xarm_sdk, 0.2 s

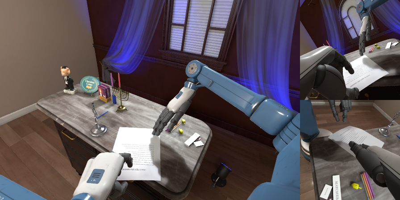R 620 -500 63, -31 -26 -92, -3 96 -26, 42, tips 79 148 106, 38 204 137, 6 217 145, -25 205 139, -57 175 121. L 443 -200 57, 40 -32 -86, -85 23 -48, 25, tips 21 -34 177, 31 -99 178, 1 -62 105, -15 -57 94, -30 -56 85. Camera 129 -208 567, 82 -19 -54, -20 -98 3
right.set_servo_cartesian([619.7, -499.6, 62.5, -163.9, -17.7, 176.8])
right.set_gripper_position(260)
right.move_thumb(79.1, 147.6, 105.7)
right.move_index(38.1, 203.7, 137.4)
right.move_middle(6.5, 217.5, 145.2)
right.move_ring(-25.4, 205.4, 138.8)
right.move_little(-56.6, 174.6, 120.9)
left.set_servo_cartesian([442.9, -199.7, 56.6, -150.7, -10.2, -110.9])
left.set_gripper_position(155)
left.move_thumb(20.8, -34.4, 176.8)
left.move_index(30.8, -99.4, 178.2)
left.move_middle(1.4, -61.7, 104.9)
left.move_ring(-14.9, -57.1, 94.0)
left.move_little(-30.2, -55.7, 84.8)

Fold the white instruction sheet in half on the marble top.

right.set_servo_cartesian([643.5, -519.5, 55.9, -162.6, -17.7, 179.8])
right.set_gripper_position(256)
right.move_thumb(79.4, 147.5, 105.7)
right.move_index(38.2, 203.4, 137.3)
right.move_middle(6.0, 217.2, 145.4)
right.move_ring(-25.5, 205.4, 138.8)
right.move_little(-56.6, 174.7, 120.8)
left.set_servo_cartesian([437.4, -197.3, 37.2, -141.1, -9.1, -112.6])
left.set_gripper_position(156)
left.move_thumb(20.9, -34.2, 176.8)
left.move_index(29.8, -98.8, 178.1)
left.move_middle(1.4, -61.8, 105.1)
left.move_ring(-15.5, -57.2, 93.9)
left.move_little(-30.2, -55.7, 85.1)
